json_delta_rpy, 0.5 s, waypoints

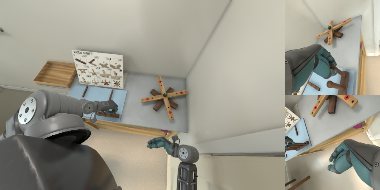R 252 79 172, -87 36 -33, 46 37 -80, 10, tips 15 34 125, 21 59 125, 4 59 125, -12 60 122. L 141 391 132, 0 0 -100, -100 -5 0, 7, tips 16 -36 124, 24 -60 125, 7 -57 125, -10 -40 61. Base. Head 61 62. Camera 192 56 878, 23 41 -88, 87 -49 0

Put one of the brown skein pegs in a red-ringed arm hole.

{"right": {"position": {"x": 0.0, "y": 0.2, "z": 0.1}, "thumb": {"thumb_x": 0.0, "thumb_y": -0.2, "thumb_z": -0.7}, "index": {"index_x": 0.0, "index_y": 0.2, "index_z": 0.1}, "middle": {"middle_x": 0.0, "middle_y": -0.4, "middle_z": -0.4}, "ring": {"ring_x": 0.0, "ring_y": -0.1, "ring_z": 0.0}}, "left": {"position": {"x": 1.3, "y": 0.3, "z": 6.4}, "grip": 0.00, "thumb": {"thumb_x": 0.5, "thumb_y": -9.5, "thumb_z": -3.1}, "index": {"index_x": -1.1, "index_y": 4.9, "index_z": -1.6}, "middle": {"middle_x": -0.3, "middle_y": 5.7, "middle_z": -2.6}, "ring": {"ring_x": 0.0, "ring_y": -1.1, "ring_z": -4.4}}, "base": {"forward": 0.0, "left": 0.1, "turn_left": 0.0}, "head": {"pan": -0.1, "tilt": 0.0}}
